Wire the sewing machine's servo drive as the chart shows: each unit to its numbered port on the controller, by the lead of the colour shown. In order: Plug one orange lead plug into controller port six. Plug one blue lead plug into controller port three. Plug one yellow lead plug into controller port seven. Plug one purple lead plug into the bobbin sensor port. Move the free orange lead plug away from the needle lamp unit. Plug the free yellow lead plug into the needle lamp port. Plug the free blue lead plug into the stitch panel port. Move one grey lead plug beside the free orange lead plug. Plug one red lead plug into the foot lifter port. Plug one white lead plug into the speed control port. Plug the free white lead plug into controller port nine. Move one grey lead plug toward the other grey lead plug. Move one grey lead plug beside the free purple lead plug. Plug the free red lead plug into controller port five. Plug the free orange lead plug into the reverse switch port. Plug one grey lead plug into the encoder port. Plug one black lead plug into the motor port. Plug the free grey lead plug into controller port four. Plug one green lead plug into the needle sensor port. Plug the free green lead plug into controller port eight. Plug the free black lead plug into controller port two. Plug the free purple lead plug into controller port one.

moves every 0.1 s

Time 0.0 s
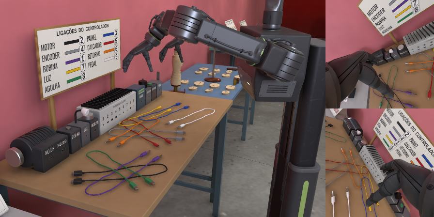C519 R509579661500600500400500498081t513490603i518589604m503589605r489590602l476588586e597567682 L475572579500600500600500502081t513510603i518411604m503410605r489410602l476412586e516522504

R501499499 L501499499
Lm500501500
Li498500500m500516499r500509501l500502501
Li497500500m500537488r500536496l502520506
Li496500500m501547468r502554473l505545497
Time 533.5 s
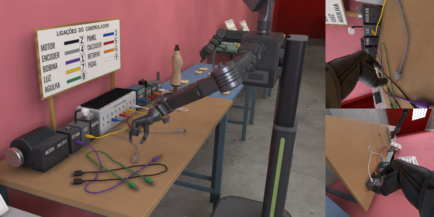C519 R561605792445582518469500405014t512521604i513558605m506536562r492534555l482533550e661568790 L473644565484571432598503480017t512481604i513439605m505464562r492467556l482467550e556572554

L497516482500497500500
L499509490
hold
hold
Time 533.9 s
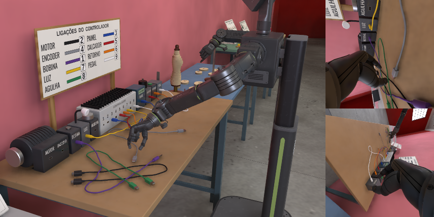C519 R561605792445582518469500405014t512521604i513558605m506536562r492534555l482533550e661568790 L473647562485571431598503482017t512481604i513439605m505464562r492467556l482467550e556575554

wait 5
L501500500
L501500501
hold
hold
hold
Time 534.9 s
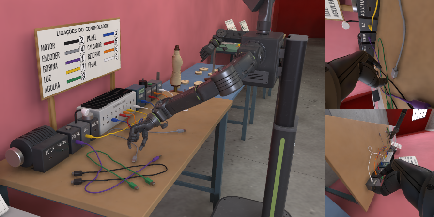C519 R561605792445582518469500405014t512521604i513558605m506536562r492534555l482533550e661568790 L473647562485571431598503482017t512481604i513439605m505464562r492467556l482467550e556575554

L501510497499497500500
L500520494499495500500
L500528492499493501500e497530508
L499527493499493501500e498529509
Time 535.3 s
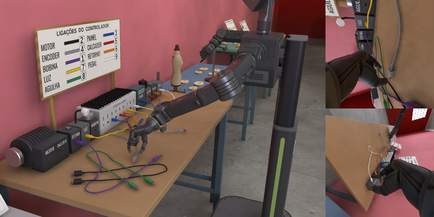C519 R561605792445582518469500405014t512521604i513558605m506536562r492534555l482533550e661568790 L472652561488571430599502486017t512481604i513439605m505464562r492467556l482467550e556581556

L500520495
L501512497500497500500
hold
L501501499
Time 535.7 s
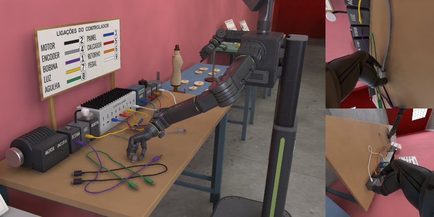C519 R561605792445582518469500405014t512521604i513558605m506536562r492534555l482533550e662568790 L472658559492570430600503491017t512481604i513439605m505464562r492467556l482467550e556587557

hold
Lt502501500
hold
hold
Lt501496500i500504500
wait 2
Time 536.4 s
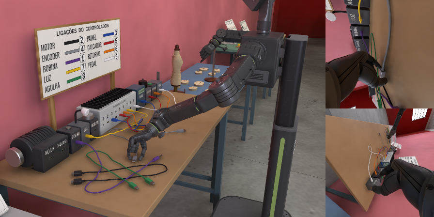C519 R561605792445582518469500405014t512521604i513558605m506536562r492534555l482533550e661568790 L472658559492570430600503491015t511480604i513441605m505464562r492467556l482467550e556587557

Lt501496500i500504500
Lt501496500
Lt501496500i500503500
Lt501496500i500504500
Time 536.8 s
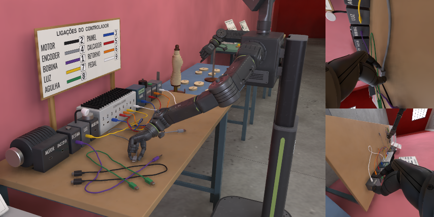C519 R561605792445582518469500405014t512521604i513558605m506536562r492534555l482533550e661568790 L472658559492570430600503491009t511476604i513445605m505464562r492467556l482467550e556587557

Lt501496500
Lt501496500i500504500
Lt501496500i500504500
Lt501500500i500502500
Lt502494498i501505498m500500499r500500499
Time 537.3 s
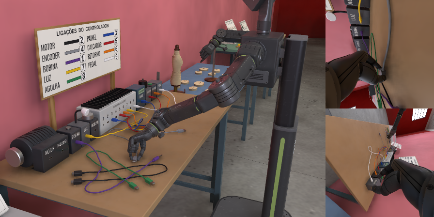C519 R561605792445582518469500405014t512521604i513558605m506536562r492534555l482533550e661568790 L472658559492570430600503491005t511474605i513448606m505464562r492467556l482467550e556587557

Lt502489496i502510496m500500497r500500498l501500498
Lt502491497i501507497r500500497
Lt501494498i501506498m500500497
Lt501495499m500500497r500500498l500500498
Lt501493498i501507498r500500498l500500498
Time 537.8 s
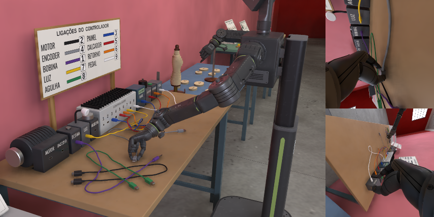C519 R561605792445582518469500405014t512521604i513558605m506536562r492534555l482533550e661568790 L472658559492570430600503491004t512472604i513449605m506463558r492467553l483467548e556587557

L501496500t502489497i502511497m500500497r500500498
L501491500r500500498l500499498
L501478499i502511496m500500497r500500498
L501467499t501489497r500500498l500499498
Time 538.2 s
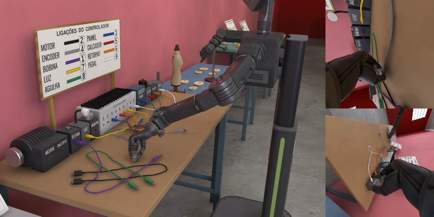C519 R561605792445582518469500405014t512521604i513558605m506536562r492534555l482533550e661568790 L472655559492570430600503491003t512472604i514449605m506463555r492467550l482467545e556585557

L501461500
L501464500t502487496i502512496m500499499r500499498l500499498
L501475500m500499499
Lt502488496i501511496m500499499
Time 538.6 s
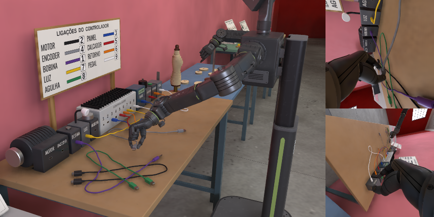C519 R561605792445582518469500405014t512521604i513558605m506536562r492534555l482533550e662568790 L473644559491570430600503491003t512472604i514449605m506463553r492466548l482465543e556575555

Lr499499499
hold
hold
hold
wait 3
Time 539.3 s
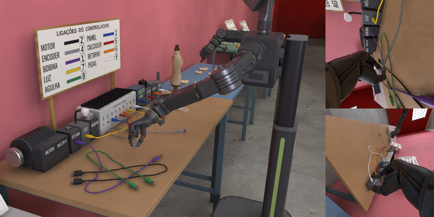C519 R561605792445582518469500405014t512521604i513558605m506536562r492534555l482533550e661568790 L472643559492570430600503491004t512472604i513449605m506462553r491465547l482465543e556574554

Le503506499
Le505512499
L501500500e510519498
Le513527499
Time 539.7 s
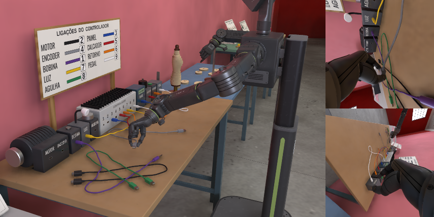C519 R561605792445582518469500405014t512521604i513558605m506536562r492534555l482533550e662568790 L472643560492571430600503491004t512472604i513449605m506462553r491465547l482465543e557577554

Le518538500
Le521548504
Lt502487496i502512496r500499500e524556509
Lt502484494i503515494e524561516
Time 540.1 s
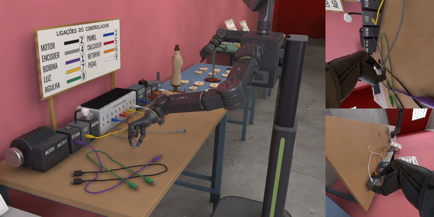C519 R561605792445582518469500405014t512521604i513558605m506536562r492534555l482533550e661568790 L472643560492571430600502491004t512472604i513449605m506462553r491465547l482465543e564591555

Lt502482493i503518493e522562523
L501499499t503479491i504520491e518562531
Lt503477490i504523489e515560538
Lt504475489i505525488e511557544
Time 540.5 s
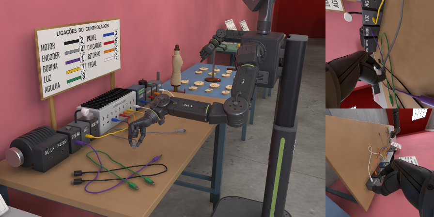C519 R561604792445582518469500405014t512521604i513558605m506536562r492534555l482533550e661568790 L472643559492571430600502491003t512471604i513449605m506462553r491464547l482465543e570611564

L501500500e506552549
L501500500499502501500e504538540
L499500499499505501500t504475488e504520522
L497499498499511500500t503478491i504521490
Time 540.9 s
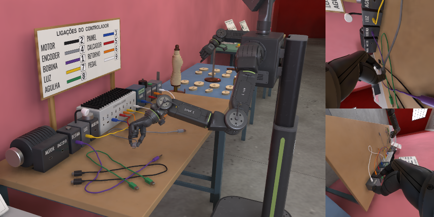C519 R561605792445582518469500405014t512521604i513558605m506536562r492534555l482533550e661568790 L472643559490571430599503489002t512471604i514450605m506462553r491464547l482465543e572624576

L495498496499516500500t502487495i502513495m500500499r500499499
L494497495500520500500t502490497i502511496
L493497495500522501500
L493497495500523500500t502486495i502514495
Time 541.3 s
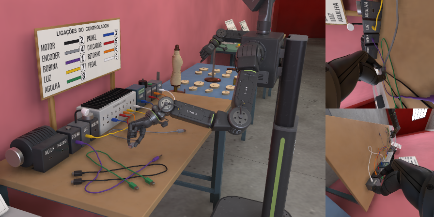C519 R561605792445582518469500405014t512521604i513558605m506536562r492534555l482533550e661568790 L470642558476570433595502469004t512472604i513450605m506462552r492464547l482465543e575621571

L493497495500523500500t502483494i503516494
L493496495501523500500t502480492i503519492m500500501
L492496494501523500500t503478491i504521490
L492496494501524500500t504476489i501524488
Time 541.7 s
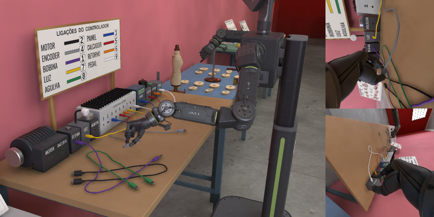C519 R561605792445582518469500405014t512521604i513558605m506536562r492534555l482533550e661568790 L467641557462570440585502448002t510471604i520451605m506462552r492464547l482465543e576611562

L492496494501524500500t507476489i498524487
L493497494501524500500t510476489
L492496493501523500500t510475489i504524488e486456482
L492496492500522500500
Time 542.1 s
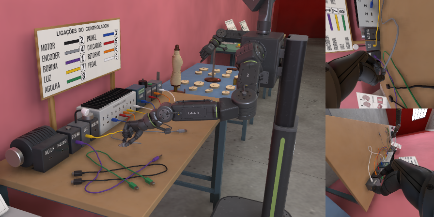C519 R561605792445582518469500405014t512521604i513558605m506536562r492534555l482533550e661568790 L463641555446571455566502425002t509471604i514450605m506462553r492464547l482465543e574595553

L491496492500522500500t508478491i503520491
L491495493500522501500t507475489i504522489
L491495495501523501500t506474488i505523488
L491496496501524501500t504474488
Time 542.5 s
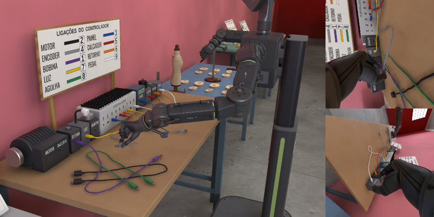C519 R561605792445582518469500405014t512521604i513558605m506536562r492534555l482533550e661568790 L460640553438571467548502412003t514472604i513450605m506462553r492464547l482465543e568596555

L491496496501524501500t502474488
L492496496500521501500
L494496497500517501500
L497496498500511500500
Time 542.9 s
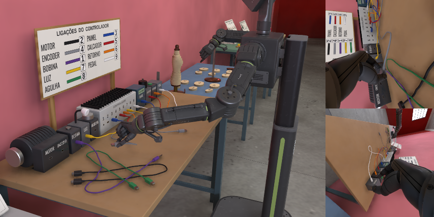C519 R561605792445582518469500405014t512521604i513558605m506536562r492534555l482533550e661568790 L456639552430570486522503403003t515472604i513450605m506462553r492464547l482465543e558598560

L499497499500506500500t499482493i503516493
Lt498489496i501510497m500500499
hold
Li502511496
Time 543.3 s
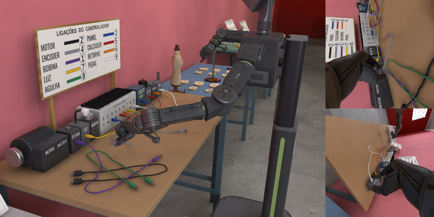C519 R561604792445582518469500405014t512521604i513558605m506536562r492534555l482533550e662568790 L456638552430570490517503401003t513471604i513449605m506462552r492464547l482465543e555597562

hold
hold
hold
hold
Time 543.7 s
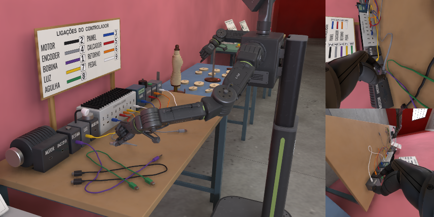C519 R561605792445582518469500405014t512521604i513558605m506536562r492534555l482533550e661568790 L456638552430570490517503401003t513471604i513449605m506462552r492464547l482465543e555597562

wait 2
L502499501 B500501500
L503499503 B500503500
L503500505 B500505500
L504500506 B500506500
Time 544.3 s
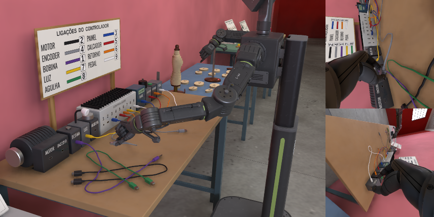C519 R561605791445582518469500405014t512521604i513558605m506536562r492534555l482533550e661568789 L456638552430570490517503401003t513471604i513449605m506462552r492464547l482465543e556597560

L504500507 B500508500
L505500510e509499495 B500509500
L506499511 B500510500
L507499513 B500511500
